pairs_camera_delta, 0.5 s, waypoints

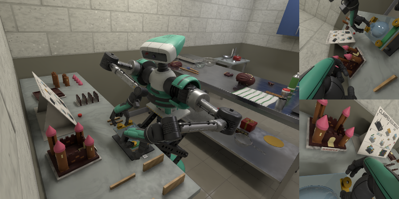R -162 133 958, -8 89 45, -100 -7 -5, 42, tips 15 18 125, 24 75 126, 6 75 125, -10 41 66, -21 39 59. L -79 198 646, -46 84 28, 61 53 -59, 16, tips 17 -26 107, 17 -69 108, 6 -44 74, -10 -40 66, -21 -39 60. Base. Camera 658, 7 -89 -45

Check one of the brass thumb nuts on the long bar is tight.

R: position x=+22 y=-24 z=-46 rotation rx=-2.3 ry=-23.6 rz=-6.8 grip=+1 thumb thumb_x=-1 thumb_y=+0 thumb_z=+0 index index_x=+0 index_y=+0 index_z=+0 middle middle_x=+0 middle_y=+0 middle_z=+0 ring ring_x=+0 ring_y=+0 ring_z=+0 little little_x=+0 little_y=+0 little_z=+0 | L: position x=+0 y=+0 z=+0 grip=-1 thumb thumb_x=+0 thumb_y=+1 thumb_z=+0 index index_x=+0 index_y=+0 index_z=+0 middle middle_x=+0 middle_y=+0 middle_z=+0 ring ring_x=+0 ring_y=+0 ring_z=+0 little little_x=+0 little_y=+0 little_z=-1 | base forward=+0 left=+0 turn_left=+0.0
